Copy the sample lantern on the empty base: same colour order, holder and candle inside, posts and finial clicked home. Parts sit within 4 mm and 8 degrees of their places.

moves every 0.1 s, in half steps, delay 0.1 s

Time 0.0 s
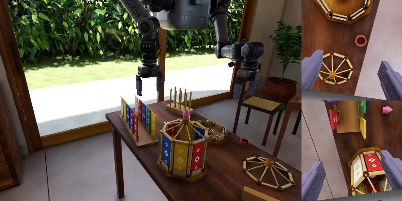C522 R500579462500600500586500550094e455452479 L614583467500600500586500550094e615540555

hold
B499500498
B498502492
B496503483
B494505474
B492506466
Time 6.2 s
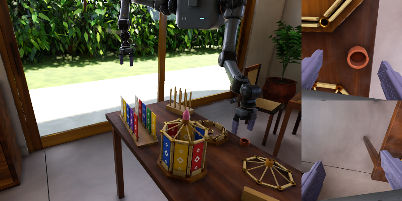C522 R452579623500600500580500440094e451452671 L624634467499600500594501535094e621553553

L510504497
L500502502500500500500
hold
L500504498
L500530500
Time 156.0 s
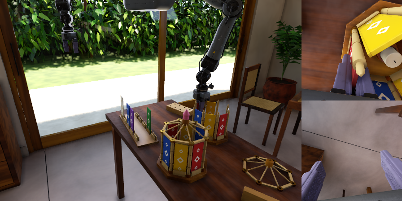C522 R361550591500600500585500447094e356423638 L575625510500600500546500411009e603485517

hold
hold
L500498500
hold
hold
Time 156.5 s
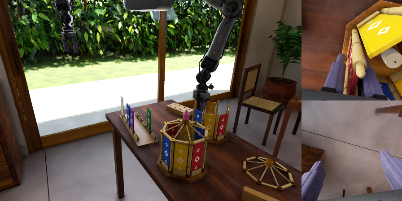C522 R361550591500600500585500447094e356423638 L575625510500600500546500411025e603485517

hold
L500496500
L500474500
L500444500
L502416498
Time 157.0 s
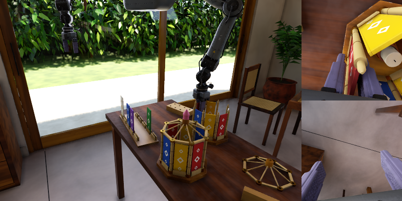C522 R361550591500600500585500447094e356423638 L575623511500600500546500411025e604483517

L498402500500502500505
L481404504500512500500
L461418510500522500500
L432454515502530500500
L410490517502536500500
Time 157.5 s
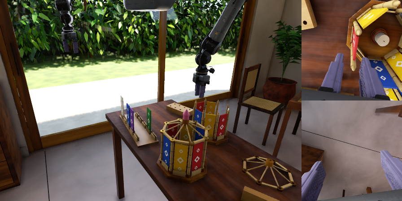C522 R361550591500600500585500447094e356423638 L571598511500600499538499407030e610463511

L397508520500538500500
L401510522500538500500e470566497
L401510522500538500500e462568494
L401510520500536500500
L401510520500536500500
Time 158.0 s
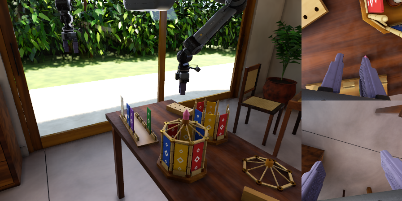C522 R361550591500600500585500447094e356423638 L545598517500600500503500400030e603478511

L402510518500538500500
L403510520500538500500
L403510522500536500500
L401508522500536500500
L401508520500536500500
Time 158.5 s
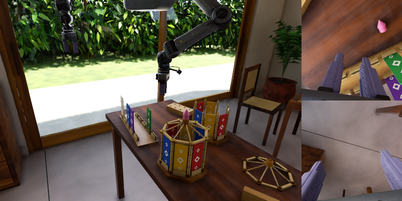C522 R361550591500600500585500447094e356423638 L517601522500600500468500405030e587498511

L401510520500538500500
L403510520500538500500e402542496
L403510520500536500500
L401508520500536500500
L403510522500536500500
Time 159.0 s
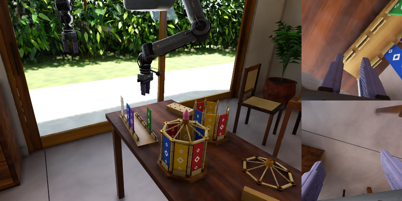C522 R361550591500600500585500447094e356423638 L490604528500600500436500423030e561511510

L401510520500538500500
L403508520500538500500
L403508520500536500500
L418508518500530500500
L436504514500524500500
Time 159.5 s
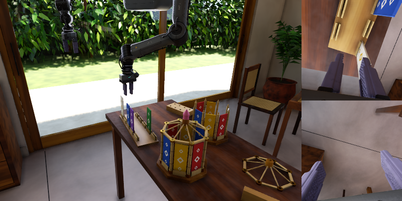C522 R361550591500600500585500447094e356423638 L463607533500600500413500450030e533515512

L467502507
L490500501500504500500
L502500500
hold
hold
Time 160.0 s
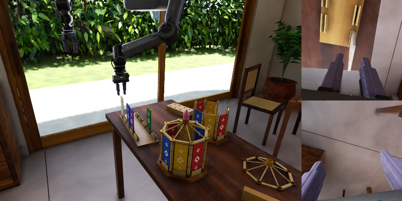C522 R361550591500600500585500447094e356423638 L454607535500600500408501461030e523514514

hold
hold
L502500500
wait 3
L498522502
L498546502
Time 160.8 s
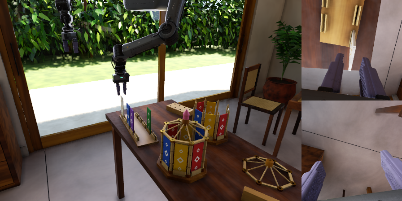C522 R361550591500600500585500447094e356423638 L455607535500600500408500460030e524514514

L500562502
L500568500500498502500
L500556500
L500536500500500500471
L498520498
